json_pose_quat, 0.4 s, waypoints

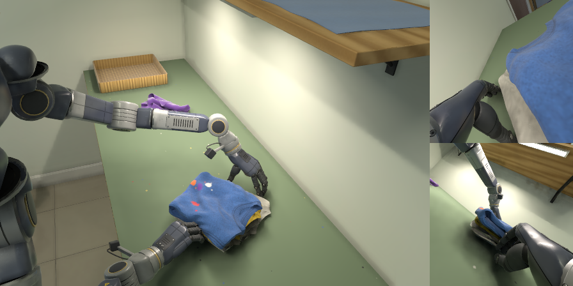R 425 -14 808, 63 36 -69, 60 35 72, 6, tips 15 36 124, 21 57 125, 4 57 125, -12 58 121, -28 60 109. L 653 140 798, 1 0 -100, -69 72 0, 96, tips 14 12 123, 20 -106 124, 4 -106 126, -12 -106 121, -28 -104 102. Base. Camera 281 -650 1563, 26 79 -56, 95 -31 1
{"right": {"position": [0.425, -0.014, 0.808], "rotation": [0.197, 0.458, 0.797, 0.340], "gripper": 0.006, "thumb": [0.015, 0.036, 0.124], "index": [0.021, 0.057, 0.125], "middle": [0.004, 0.057, 0.125], "ring": [-0.012, 0.058, 0.121], "little": [-0.028, 0.060, 0.109]}, "left": {"position": [0.653, 0.140, 0.798], "rotation": [0.003, -0.375, 0.927, 0.001], "gripper": 0.096, "thumb": [0.014, 0.012, 0.123], "index": [0.020, -0.106, 0.124], "middle": [0.004, -0.106, 0.126], "ring": [-0.012, -0.106, 0.121], "little": [-0.028, -0.104, 0.102]}, "base": [0.000, 0.000, 0.000]}

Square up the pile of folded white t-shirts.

{"right": {"position": [0.427, -0.010, 0.808], "rotation": [0.210, 0.469, 0.783, 0.350], "little": [-0.027, 0.060, 0.109]}, "left": {"position": [0.652, 0.128, 0.798], "rotation": [0.003, -0.352, 0.936, 0.001], "thumb": [0.015, 0.013, 0.123], "index": [0.021, -0.106, 0.124], "middle": [0.004, -0.107, 0.126], "ring": [-0.012, -0.107, 0.121]}}
